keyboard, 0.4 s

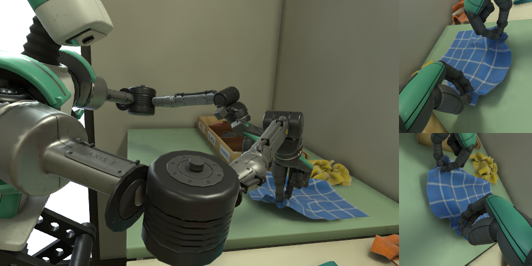R 205 332 681, -2 100 -2, 55 2 84, 0, tips 17 46 122, 24 55 124, 6 55 124, -10 43 56, -22 42 51. L 170 330 837, -1 100 0, -92 -1 38, 0, tips 16 -42 122, 23 -55 124, 6 -54 123, -10 -43 56, -22 -42 51. Base. Camera 377, 1 26 97, 100 -4 0

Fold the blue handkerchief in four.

R> a20 r12 s5 e5 j1 thumb 0 1 -1 L> a23 r11 s5 q4 j1
